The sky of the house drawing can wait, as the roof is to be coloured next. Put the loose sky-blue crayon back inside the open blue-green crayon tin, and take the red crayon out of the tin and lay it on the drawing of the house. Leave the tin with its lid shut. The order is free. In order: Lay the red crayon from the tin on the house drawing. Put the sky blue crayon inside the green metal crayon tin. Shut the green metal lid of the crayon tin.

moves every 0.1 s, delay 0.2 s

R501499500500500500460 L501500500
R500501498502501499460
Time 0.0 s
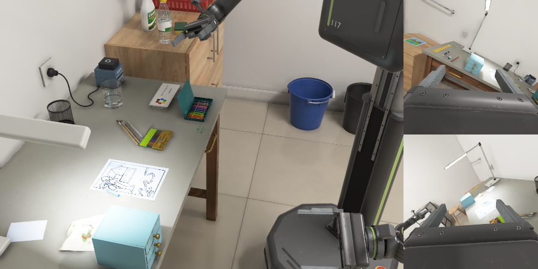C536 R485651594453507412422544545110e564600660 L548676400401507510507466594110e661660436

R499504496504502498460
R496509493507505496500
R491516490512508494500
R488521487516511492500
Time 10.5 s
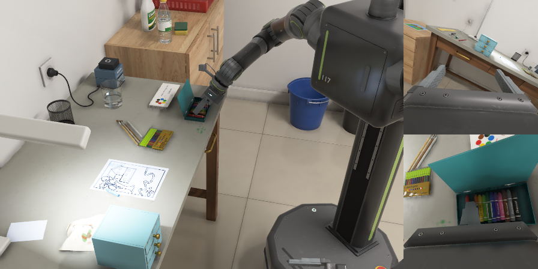C536 R491724594441580495524524594000e570669652 L548719400401507510507465594110e661703436

R503492494511500500500
R503494492514500500500
R503497493513501499500
R502498495510501499500
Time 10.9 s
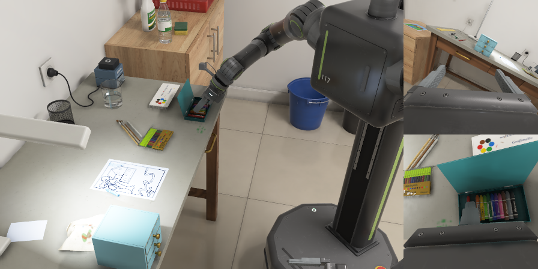C536 R492721592441580505524512596000e570680644 L548719400401507510507466594110e661703436

hold
R501499500
hold
hold
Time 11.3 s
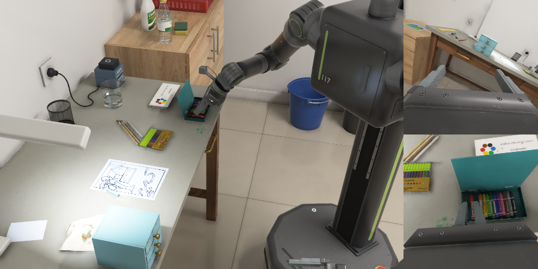C536 R492721590442580515525500597013e570688637 L548719400401507510507465594110e661703436

R500501500
R500502501
R499503502
R499505502
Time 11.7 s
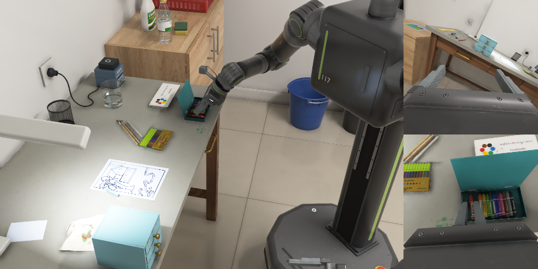C536 R492721590442580515525500597013e571688637 L548719400401507510507465594110e661703436

R499508502
R499509501
R499507501
R500504500
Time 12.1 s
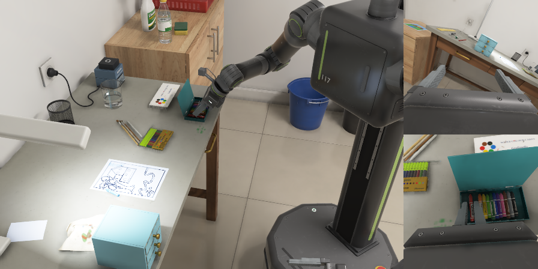C536 R491724591442580515525500597013e572689636 L548719400401507510507465594110e661703436

hold
hold
R501500501500500500487
hold
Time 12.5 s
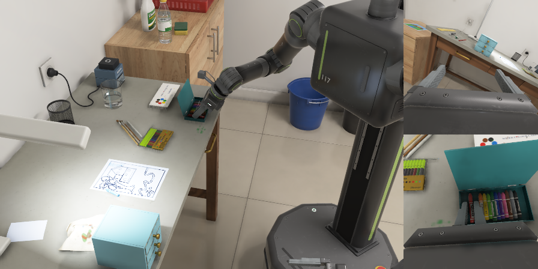C536 R491726591442580515525500597013e573690635 L548719400401507510507465594110e661703436

hold
R500499500
hold
hold
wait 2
